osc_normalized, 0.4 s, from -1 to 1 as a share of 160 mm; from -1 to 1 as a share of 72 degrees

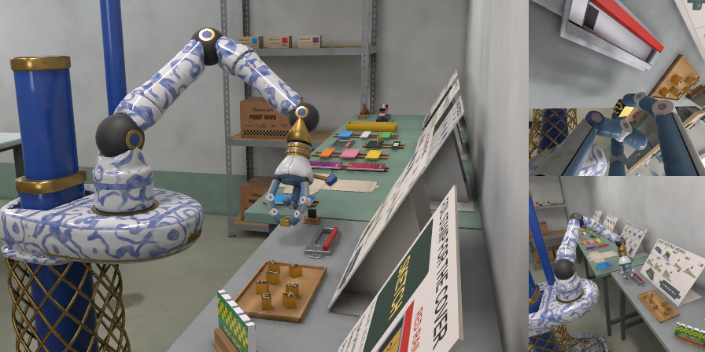R 446 85 55, 3 -52 -86, 5 -85 52, 27, tips 0 28 103, 17 9 146, -14 9 145. Base. Camera 945 -1113 467, -41 88 -23, 91 42 -2

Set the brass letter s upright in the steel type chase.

[-0.008, -0.017, 0.010, 0.161, 0.013, 0.008, 0.83, 0.000, 0.000, 0.000, 0.000, 0.000, 0.000, 0.000, 0.000, 0.000, 0.000, 0.000, 0.000]
